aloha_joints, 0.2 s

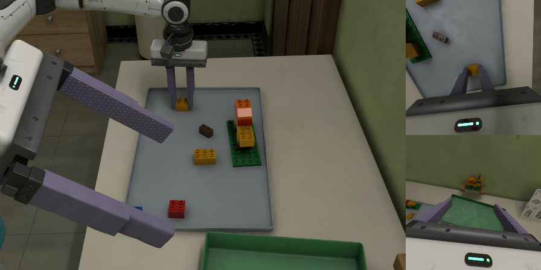R joints 135 35 -83 116 -92 87 -106, 458 -74 439, 78 14 -61, 17 -98 0, 128. L joints 80 91 -91 84 91 -80 -96, 356 608 24, 0 0 -100, -100 -2 0, 31. Torso joints 295. Base. Camera 551 -408 774, -11 76 -64, 99 12 -3
[1.398, 1.584, -1.581, 1.463, 1.592, -1.391, -1.678, 0.24, 2.363, 0.606, -1.455, 2.024, -1.607, 1.523, -1.842, 1.00, 0.295, 0.000, 0.000, 0.000]

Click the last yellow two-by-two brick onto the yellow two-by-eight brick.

[1.398, 1.584, -1.581, 1.463, 1.591, -1.392, -1.677, 0.17, 2.362, 0.606, -1.455, 2.024, -1.607, 1.523, -1.841, 1.00, 0.295, 0.000, 0.000, 0.000]
